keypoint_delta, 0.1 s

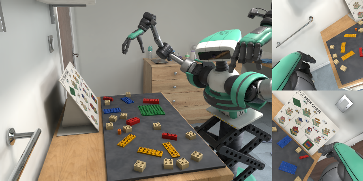R -13 198 1303, 0 100 1, -94 0 -35, 96, tips 15 -12 123, 21 106 124, 4 106 125, -13 107 122, -28 104 102. L 354 159 682, 0 100 0, 94 0 35, 72, tips 15 12 123, 15 -105 124, 6 -43 74, -10 -40 66, -21 -39 60. Base. Camera 513, 0 32 95, 100 1 0

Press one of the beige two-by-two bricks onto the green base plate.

R500500500t500500500 L501501498500499501500499500t500500500i500500500m500500500r500500500l500500500 B500500500
